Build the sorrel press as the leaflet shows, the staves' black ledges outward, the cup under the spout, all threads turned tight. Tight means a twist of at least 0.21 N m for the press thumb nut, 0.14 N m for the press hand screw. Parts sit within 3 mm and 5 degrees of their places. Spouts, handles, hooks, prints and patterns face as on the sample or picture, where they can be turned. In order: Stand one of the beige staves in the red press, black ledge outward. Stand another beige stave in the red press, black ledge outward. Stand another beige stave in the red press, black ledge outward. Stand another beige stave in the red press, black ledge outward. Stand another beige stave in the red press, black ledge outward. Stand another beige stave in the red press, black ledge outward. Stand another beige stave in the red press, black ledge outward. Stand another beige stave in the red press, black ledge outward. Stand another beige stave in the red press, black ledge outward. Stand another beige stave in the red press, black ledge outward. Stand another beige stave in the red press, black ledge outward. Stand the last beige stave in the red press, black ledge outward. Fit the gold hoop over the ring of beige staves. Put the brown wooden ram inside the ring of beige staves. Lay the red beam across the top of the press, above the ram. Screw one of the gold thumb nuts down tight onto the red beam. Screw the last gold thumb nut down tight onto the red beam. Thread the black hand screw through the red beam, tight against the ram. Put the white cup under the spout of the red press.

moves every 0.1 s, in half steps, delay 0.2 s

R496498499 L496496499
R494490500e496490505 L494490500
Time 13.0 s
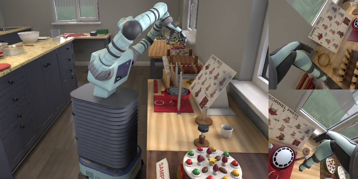C522 R559555562500600500590500457080t513490603i518589604m503590605e494530513 L574570654500600500410500543081t513510603i518411604m503410605e527576711

R492472501500500497500e482466511 L493474502500500497500e493478502
R490454502e471444517 L490456502e488458505
R490446502e473438522 L489444501e488442505
R493442499e477440523 L493440499e489436501
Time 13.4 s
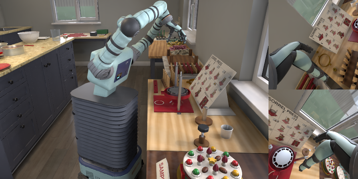C522 R558552562501600500590499457080t513490603i518589604m503590605e491526514 L574566655501600500410501543081t513510603i518411604m503410605e526574711

R497452497e484450518 L498452499e490444502
R503464497e489456512 L501464498e488452505
R503464497e491456513 L501462498e488450505
R500462497e490456515 L500460497e489450504
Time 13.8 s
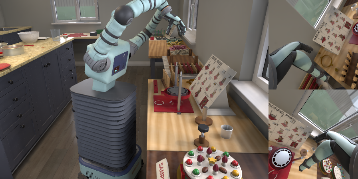C522 R557540562501600500590499457080t513490603i518589604m503590605e485513519 L573555655501600500410501543081t513510603i518411604m503410605e523561711

R500468497500500500500e492460512 L498466496500500500500e492454503
R501482496e498468506 L500480497e492464506
R501496496502500501500e502484504 L500494497e496484505
L500500497
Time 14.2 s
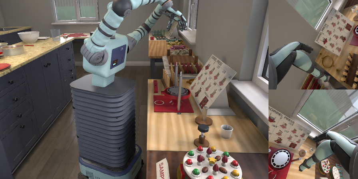C522 R558533562500600500590499457080t513490603i518589604m503590605e482503521 L574548655500600500410500543081t513510603i518411604m503410605e521551712

L500498497500500500500
R498494499
L494494500500500500500
B500502502
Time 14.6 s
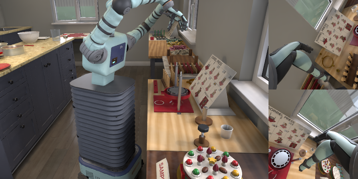C522 R559534562499600500590501457080t513490603i518589604m503590605e482501521 L575548654500600500410500543081t513510603i518411604m503410605e520549713

L494494500 B500507511
B499515524
B498524536
B497532547
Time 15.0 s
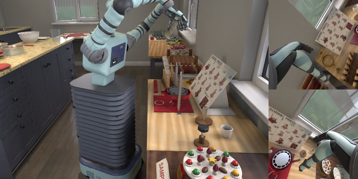C522 R560534565500600501591500459080t513490603i518589604m503590605e484501523 L574548658500600500409500541081t513510603i518411604m503410605e519549715

B497538557
B496543565
L496496502 B495547571
B495549575
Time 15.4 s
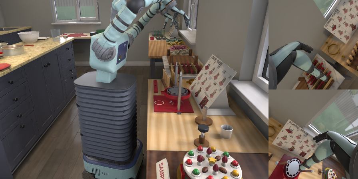C522 R570534598500600500596501474080t513490603i518589604m503590605e499501542 L569548692500600500404500526081t513510603i518411604m503410605e507549737

B495549576
B495548574
B495546570
B496542563
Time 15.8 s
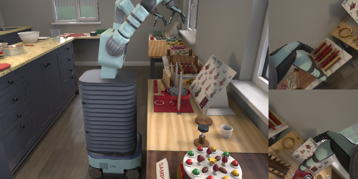C522 R573534648499600500600501496080t513490603i518589604m503590605e517501575 L551548739500600500400500504081t513510603i518411604m503410605e482549767

B497537555
B498530546
B498522534
B499514521
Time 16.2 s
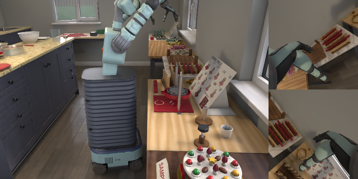C522 R568534688500600500599500515080t513490603i518589604m503590605e526501607 L529548773500600500401500486081t513510603i518411604m503410605e455549789

B500506509
hold
hold
hold
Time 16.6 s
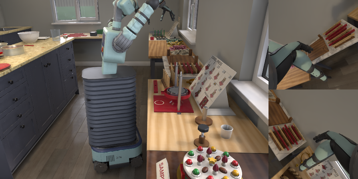C522 R565534699500600500598500520080t513490603i518589604m503590605e528501619 L521548782500600500402500480081t513510603i518411604m503410605e443548796

hold
hold
hold
hold
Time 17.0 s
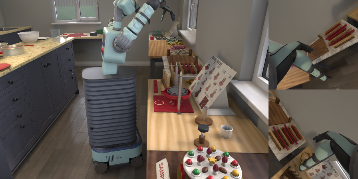C522 R565534698500600500598500520080t513490603i518589604m503590605e528501620 L522548782500600500402500480081t513510603i518411604m503410605e443549796

hold
R497498479500502500500t500505501i500495501m500494500 L498496496
R495500463500506500500t500511501i500489501m500489500
R493512441503518500500t500511501i500488501m500488500
